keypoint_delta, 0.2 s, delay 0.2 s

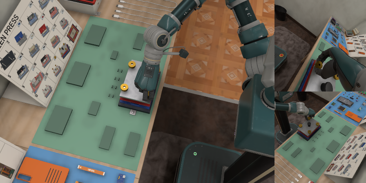R 68 963 540, 0 100 0, -28 0 -96, 21, tips 15 27 124, 24 63 125, 7 64 125, -11 43 56, -22 42 51. Base. Camera 1051, 2 87 49, 100 -2 0

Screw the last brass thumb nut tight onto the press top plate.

R500500499502500482496500518t504527491i497486496m499489496r500500500l500500501 B500500500
